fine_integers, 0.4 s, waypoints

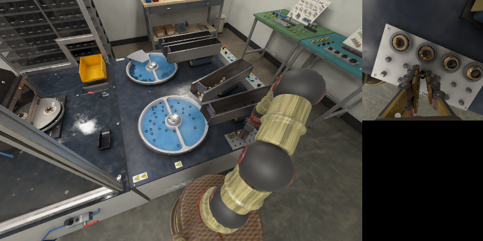R 362 -418 22, -1 0 -100, 42 -91 0, 12. Base. Camera 44 161 903, 55 -19 -81, -33 -94 0
36152,-41766,2238,-30635,-6813,97,1160,0,0,0

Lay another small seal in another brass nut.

36179,-41734,1911,-30632,-6808,92,1031,-7,13,-1
